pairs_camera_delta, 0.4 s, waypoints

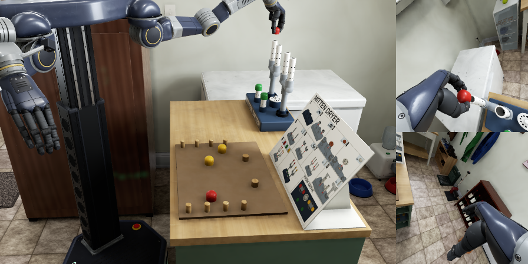R -345 8 783, -1 88 48, 69 35 -63, 96, tips 15 -12 123, 21 106 124, 4 106 125, -13 107 122, -28 104 102. L 371 -483 1675, -2 88 48, -65 35 -67, 26, tips 15 -24 124, 24 -65 126, 6 -66 125, -10 -43 56, -22 -42 51. Base. Camera 756, 1 -88 -48

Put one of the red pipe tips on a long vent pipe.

R: position x=+0 y=+0 z=+0 rotation rx=+0.1 ry=+0.0 rz=-0.1 | L: position x=+1 y=+25 z=+14 grip=-15 thumb thumb_x=+2 thumb_y=-15 thumb_z=-4 index index_x=-2 index_y=+10 index_z=-3 middle middle_x=-1 middle_y=+6 middle_z=-3 ring ring_x=+0 ring_y=+0 ring_z=+0 little little_x=+1 little_y=+0 little_z=+0 | base forward=+0 left=+0 turn_left=+0.0
